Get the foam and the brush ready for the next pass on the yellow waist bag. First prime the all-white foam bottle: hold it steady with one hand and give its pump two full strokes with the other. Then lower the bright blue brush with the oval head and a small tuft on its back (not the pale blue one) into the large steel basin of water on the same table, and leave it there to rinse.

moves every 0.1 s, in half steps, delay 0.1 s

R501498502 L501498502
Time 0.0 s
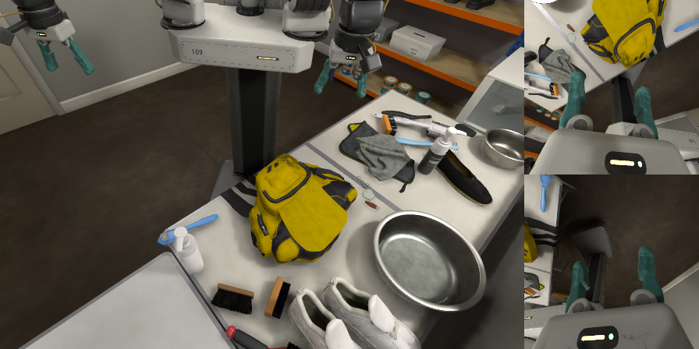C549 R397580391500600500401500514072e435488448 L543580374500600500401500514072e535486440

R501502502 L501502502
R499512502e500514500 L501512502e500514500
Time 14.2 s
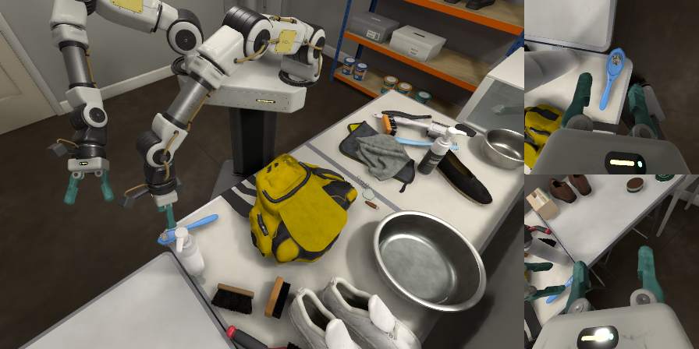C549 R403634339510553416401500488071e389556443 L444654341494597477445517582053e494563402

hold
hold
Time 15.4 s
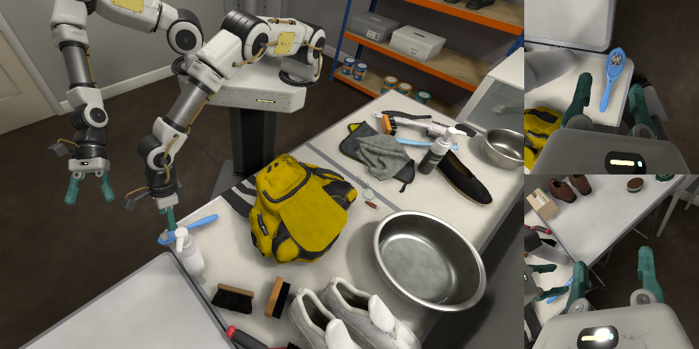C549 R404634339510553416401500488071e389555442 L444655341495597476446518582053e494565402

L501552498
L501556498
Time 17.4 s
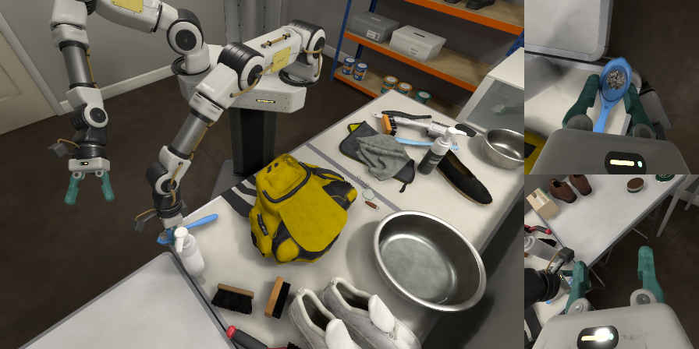C549 R404634339510553416401500488071e389555442 L444674339495597476445517582032e491579399

hold
L504478501
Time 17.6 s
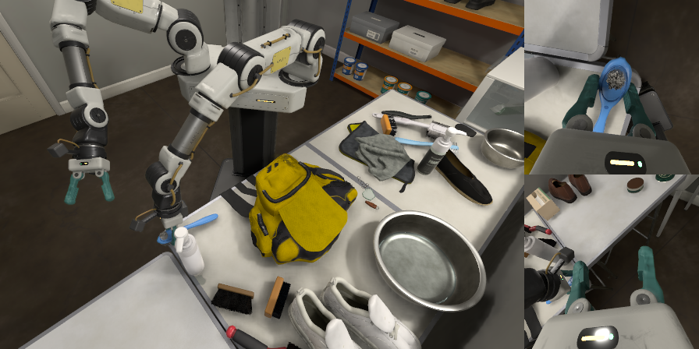C549 R404634339510553416401500488071e389555442 L444674339495597476445517582032e491579399

L502456501
L502440501
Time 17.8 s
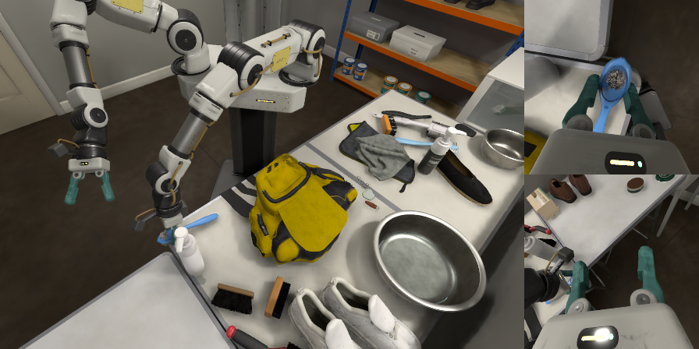C549 R404634339510553416401500488071e389555442 L444671338495597476445517582032e492576399

L501430502
L503414503499500498500
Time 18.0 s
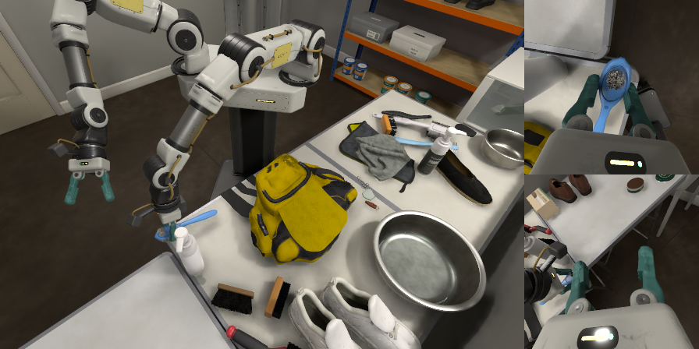C549 R404634339510553416401500488071e389555442 L444664338495597476445517582032e492570400

L504400501
L504392501499500498500
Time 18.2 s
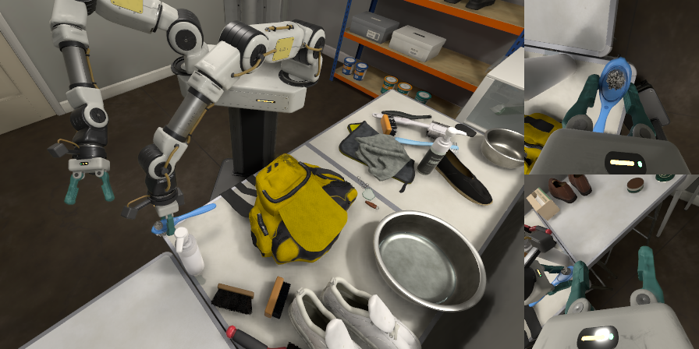C549 R404634339510553416401500488071e389555442 L444655339495597475445519582032e494564402

L508390500499500498500
L523394498497500497500
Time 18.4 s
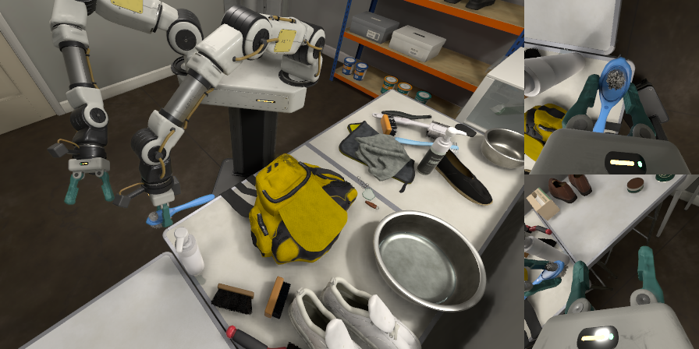C549 R404634339510553416401500488071e389555442 L444640338496597474445520581032e496557404

L543400495
L569416490497500497500
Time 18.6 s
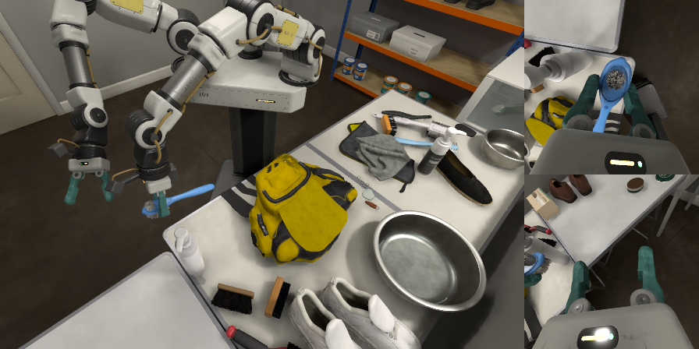C549 R404634339510553416401500488071e389555442 L447632338497596473446521581032e499550406

L589440487497500497500
L602464484497500497500
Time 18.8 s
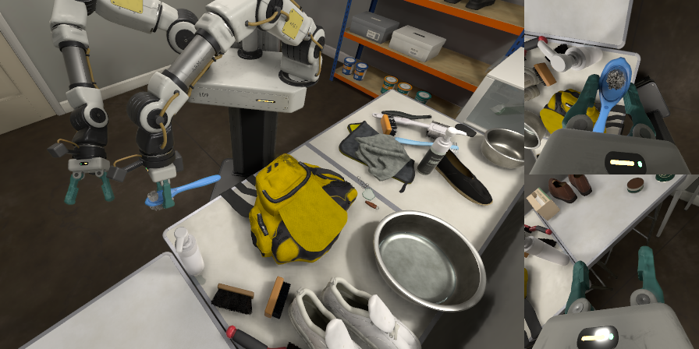C549 R404634339510553416401500488071e389555442 L455624337497596472446522581032e505544408

L610482484497500497500
L614492484
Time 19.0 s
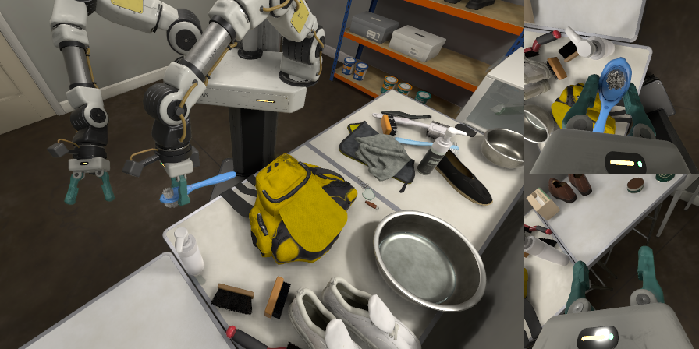C549 R404634339510553416401500488071e389556442 L469621334498595470446524581032e510539410

L612498483499500498500
L612500483497500497500
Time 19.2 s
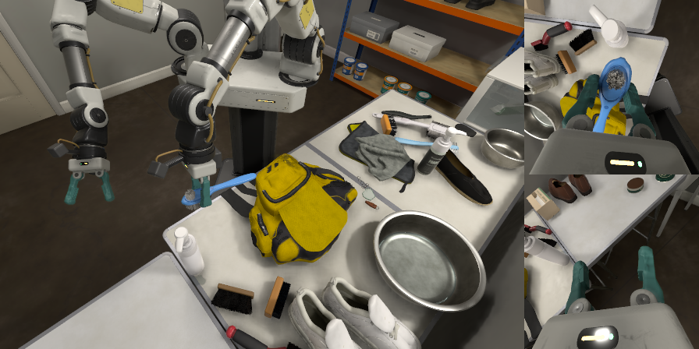C549 R404634339510553416401500488071e389556442 L478621333498595470446525581032e516536410

L610500484
L610500484499500498500
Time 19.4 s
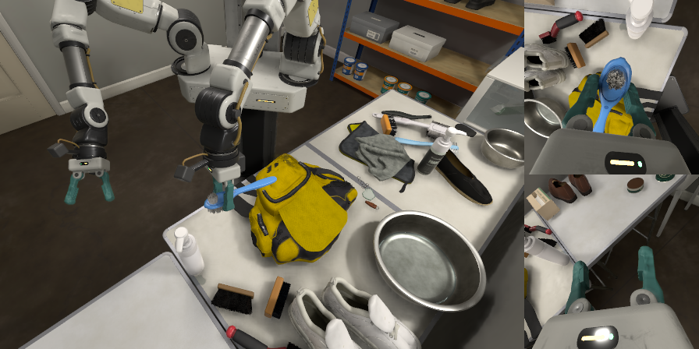C549 R404634339510553416401500488071e389556442 L489621331499595468447526580032e521534411

L612500485499500498500
L614500485497500497500
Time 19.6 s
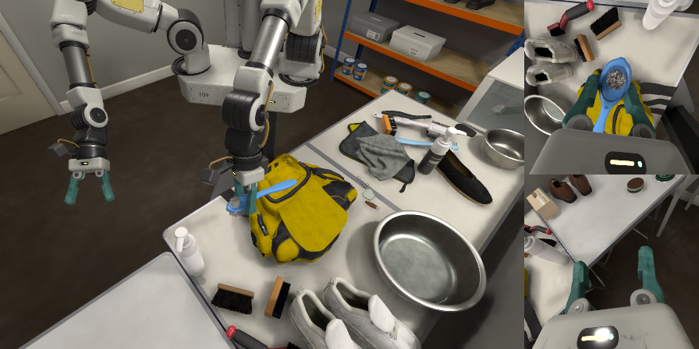C549 R404634339510553416401500488071e389556442 L501621329500595468447527580032e525534411

L610500484
L612500483497500497500
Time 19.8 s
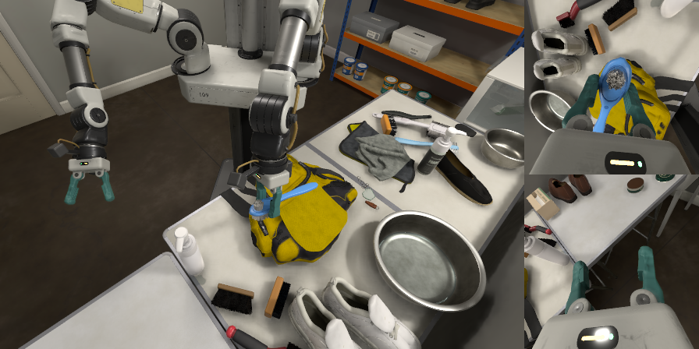C549 R404634339510553416401500488071e389556442 L516621327501594467447528580032e530533411

L612500483
L610502484496498499500
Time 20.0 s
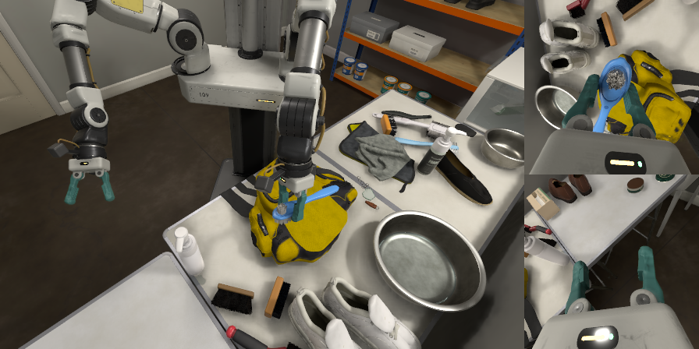C549 R404634339510553416401500488071e389556442 L525621325501594466448530580032e535533411

L610502484496498499500
L610500484497500497500
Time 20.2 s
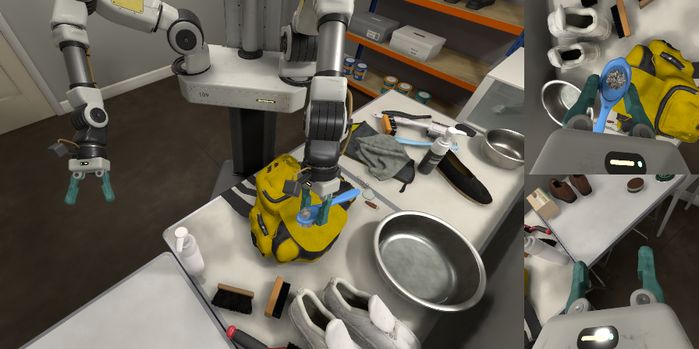C549 R404634339510553416401500488071e389556442 L540622323502594465447531579032e539534410

L610502484497500497500
L609508486497500497500
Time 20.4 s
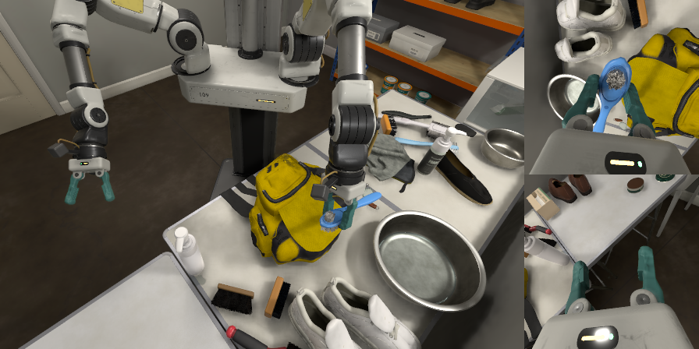C549 R404634339510553416401500488071e389556442 L548622322503593464448532579032e544536409

L609512486495500496500
L606522485
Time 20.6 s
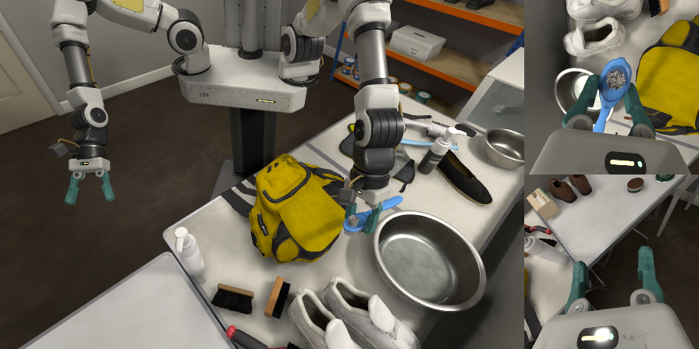C549 R404634339510553416401500488071e389556442 L560623320503593463448533579032e550538408

L604532485
L597546485496500499500
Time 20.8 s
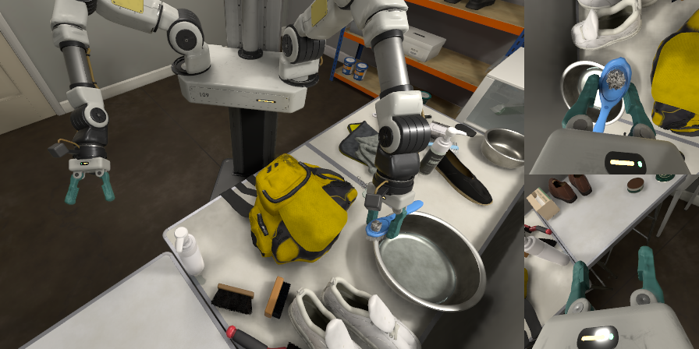C549 R404634339510553416401500488071e389556442 L574627318504593462448534579032e556543405

L589558487
L579564491497498497500
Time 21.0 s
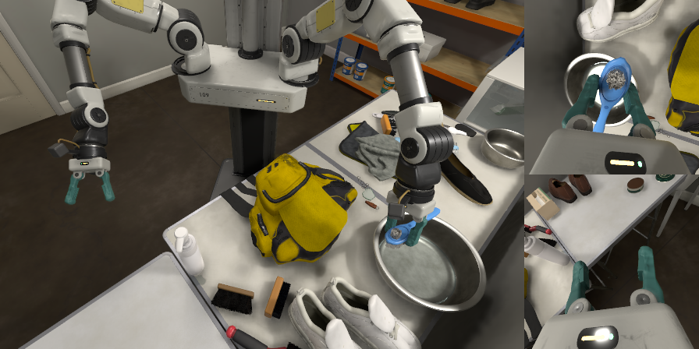C549 R404634339510553416401500488071e389556442 L582632317504592462448535578032e561549403

L569564492497498497500
L550550493497500497500
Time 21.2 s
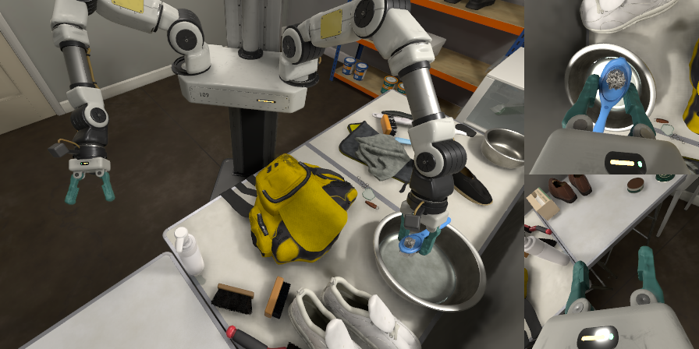C549 R404634339510553416401500488071e389555442 L590639315505592461448536578032e565556401

L532534496
L515516500
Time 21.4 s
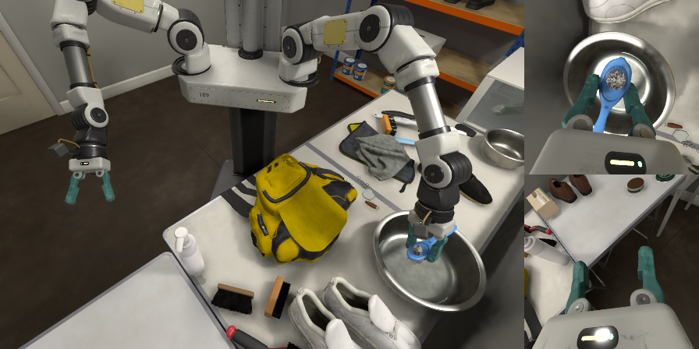C549 R404634339510553416401500488071e389555442 L595644314505592460449537578032e568560400

hold
hold
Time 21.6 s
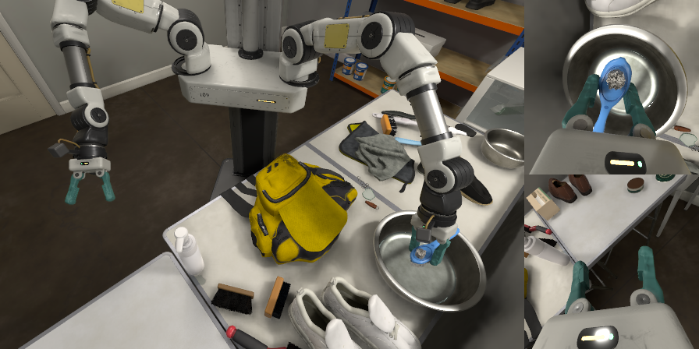C549 R404634339510553416401500488071e389555442 L597646314506591460449537577032e568561400

hold
L499498502
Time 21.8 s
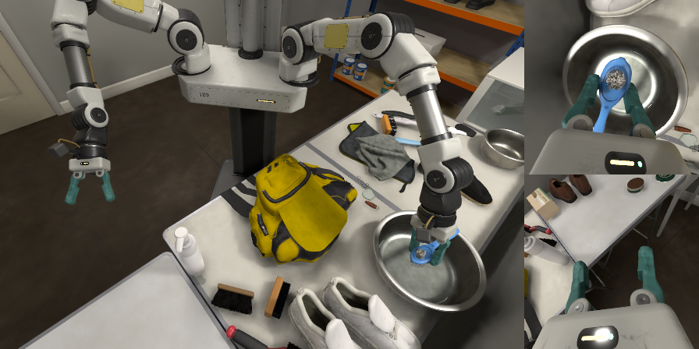C549 R404634339510553416401500488071e389555442 L597646314506591460449537577032e568561400

L499498502
L498498501
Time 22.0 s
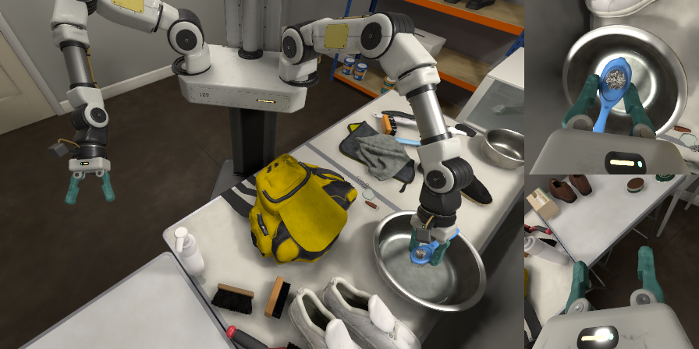C549 R404634339510553416401500488071e389556442 L597646314506591460449537577032e568561400

hold
hold
